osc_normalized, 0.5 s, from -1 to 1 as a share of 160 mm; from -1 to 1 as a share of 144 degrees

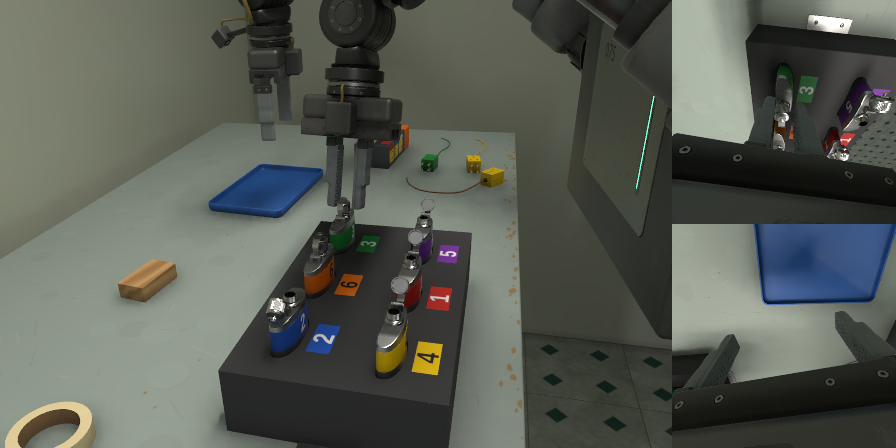R 563 -290 153, 0 0 -100, 0 -100 0, 110. L 422 -41 126, 7 25 -97, -96 26 0, 21. Camera 337 614 396, 14 -90 -42, -99 -13 -4

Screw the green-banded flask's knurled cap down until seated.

[0.000, 0.000, 0.000, 0.000, 0.000, 0.000, -1.00, 0.045, 0.013, 0.000, 0.000, 0.000, 0.359, 0.71]
